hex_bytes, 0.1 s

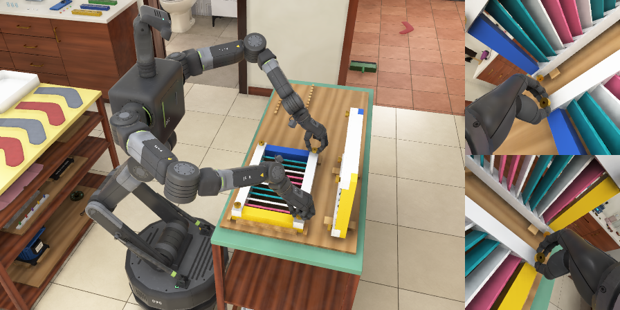R 201 1090 1018, 0 100 0, 98 0 -18, 18, tips 15 31 124, 24 64 125, 6 63 125, -10 41 57, -21 40 52. L 307 1090 1384, 0 100 1, -96 0 29, 18, tips 16 -30 124, 23 -63 125, 5 -63 125, -10 -40 58, -21 -41 52. Base. Camera 1171, -2 63 78, 100 3 0

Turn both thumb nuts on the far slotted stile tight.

7FF7F7802800800988F788027F180D7FD80C8098008008008008008008008008007F58078057F87FA986F8A80080E8018037F08047F77E7803800800800800800800800800800
